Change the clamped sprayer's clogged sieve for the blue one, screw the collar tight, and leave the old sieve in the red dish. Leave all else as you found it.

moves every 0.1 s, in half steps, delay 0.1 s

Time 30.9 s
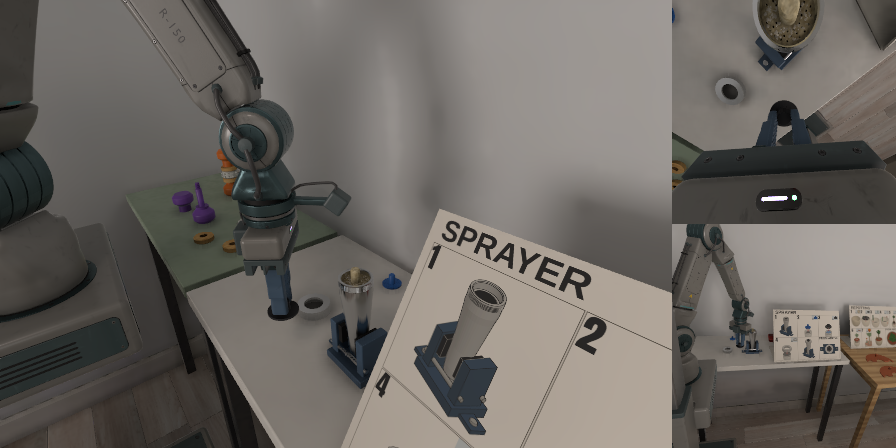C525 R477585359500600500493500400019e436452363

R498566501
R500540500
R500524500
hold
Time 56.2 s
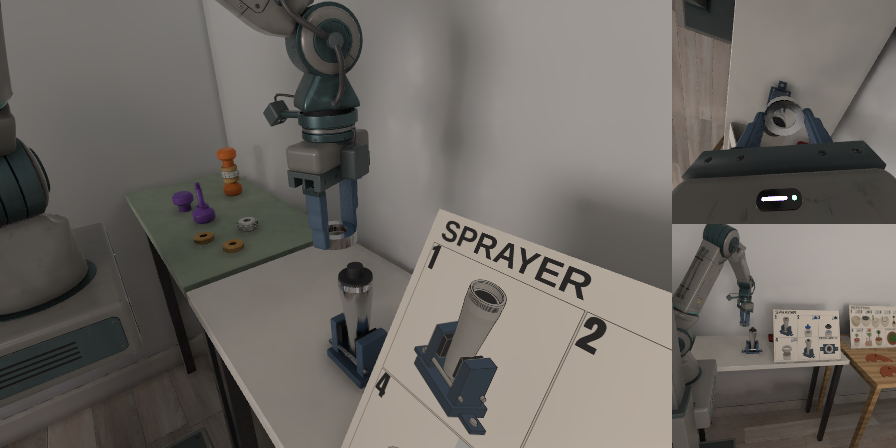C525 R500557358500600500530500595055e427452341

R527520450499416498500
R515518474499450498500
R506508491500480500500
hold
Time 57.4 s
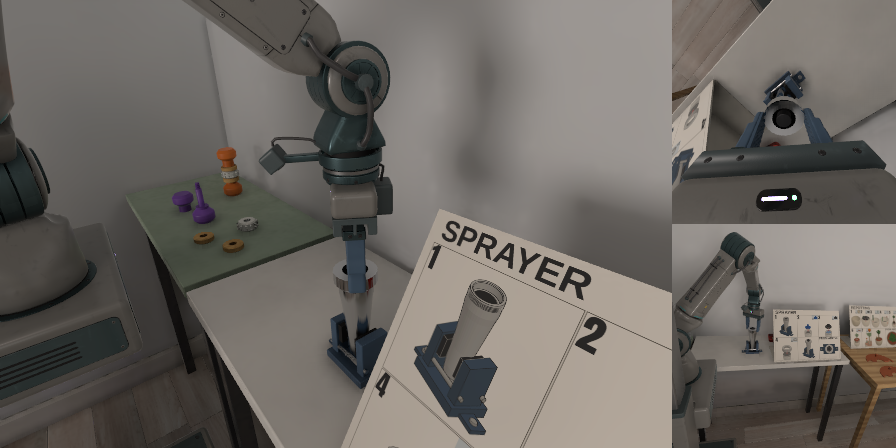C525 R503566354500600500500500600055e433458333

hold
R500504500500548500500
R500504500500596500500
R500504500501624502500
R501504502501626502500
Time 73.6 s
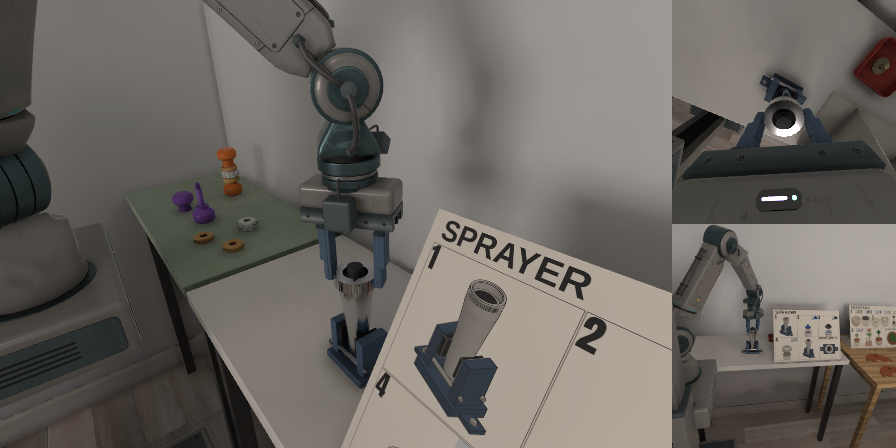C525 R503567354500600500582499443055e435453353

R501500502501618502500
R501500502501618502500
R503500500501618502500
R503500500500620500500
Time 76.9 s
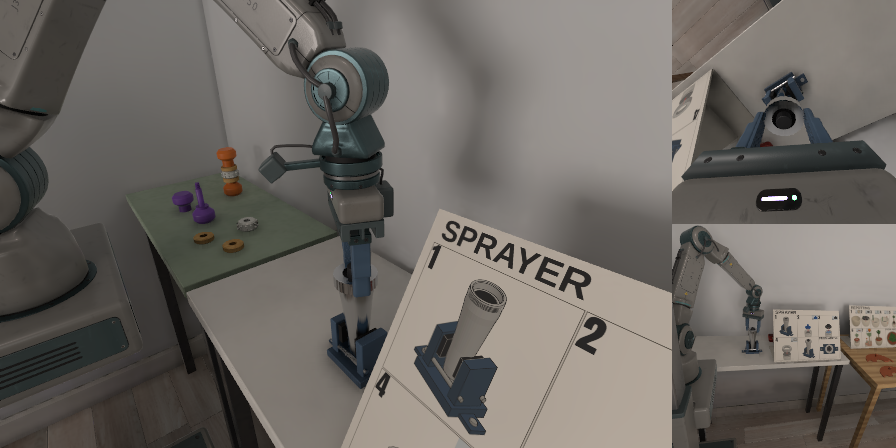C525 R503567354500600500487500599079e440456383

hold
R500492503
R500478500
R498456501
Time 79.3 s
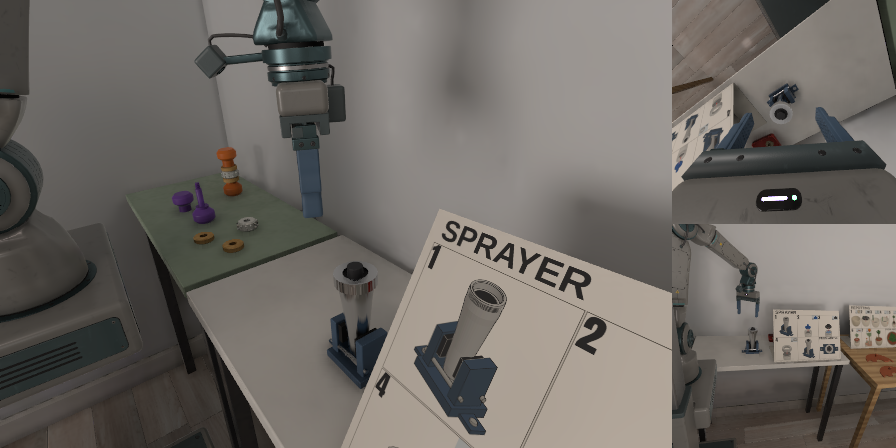C525 R491540356500600500489500599090e415443379

done
